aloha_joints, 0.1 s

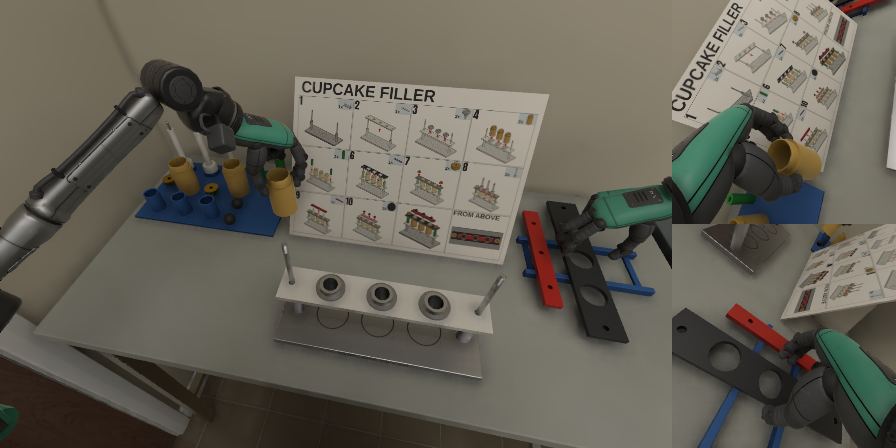R joints 77 48 -82 45 123 -81 -99, 549 -357 850, -1 0 -100, 2 100 0, 64, tips 15 7 125, 24 86 126, 6 86 125, -10 40 66, -22 39 59. L joints 42 46 -28 104 68 -76 -15, 523 195 951, 1 0 -100, -68 73 -1, 41, tips 15 -17 125, 24 -72 126, 6 -72 125, -10 -41 57, -21 -41 52. Torso joints 268. Base. Head 11 43. Camera 124 15 1320, 65 14 -75, 19 -98 -2
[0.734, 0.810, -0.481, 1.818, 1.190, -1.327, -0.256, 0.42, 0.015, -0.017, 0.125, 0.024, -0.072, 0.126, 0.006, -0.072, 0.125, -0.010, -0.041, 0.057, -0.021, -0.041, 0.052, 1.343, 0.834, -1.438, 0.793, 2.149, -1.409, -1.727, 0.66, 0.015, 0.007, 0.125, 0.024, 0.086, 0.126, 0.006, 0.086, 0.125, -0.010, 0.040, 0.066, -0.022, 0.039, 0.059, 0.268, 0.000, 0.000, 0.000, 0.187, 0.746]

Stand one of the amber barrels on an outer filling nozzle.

[0.735, 0.774, -0.525, 1.943, 1.153, -1.359, -0.164, 0.26, 0.016, -0.027, 0.124, 0.023, -0.066, 0.125, 0.006, -0.068, 0.124, -0.010, -0.042, 0.057, -0.021, -0.041, 0.051, 1.343, 0.835, -1.438, 0.795, 2.149, -1.408, -1.727, 0.66, 0.016, 0.007, 0.125, 0.024, 0.086, 0.126, 0.006, 0.086, 0.126, -0.010, 0.040, 0.066, -0.022, 0.039, 0.059, 0.269, 0.000, 0.000, 0.000, 0.188, 0.746]
